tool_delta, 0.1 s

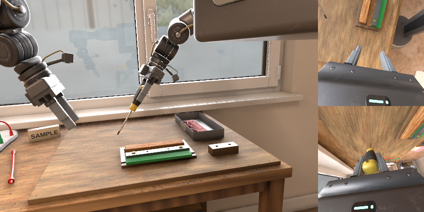R -83 158 827, -54 81 -22, 38 0 -92, 33. L -230 158 559, 47 88 10, 21 0 -98, 56. Camera 1048, -1 23 97, 100 5 0

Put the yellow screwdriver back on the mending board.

R510500507500500500496 L500500500500500500500
